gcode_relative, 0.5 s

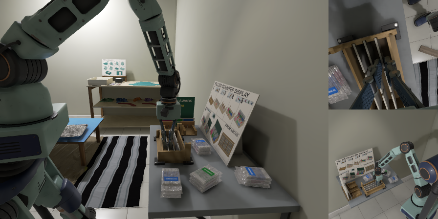R 487 62 55, 1 0 -100, -97 24 -1, 10. Base. Camera 260 -550 400, 31 91 -28, 95 -31 3

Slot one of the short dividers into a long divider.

G91 G1 X6.2 Y18.9 Z39.6 A-0.3 B-1.4 C7.3 S13.1
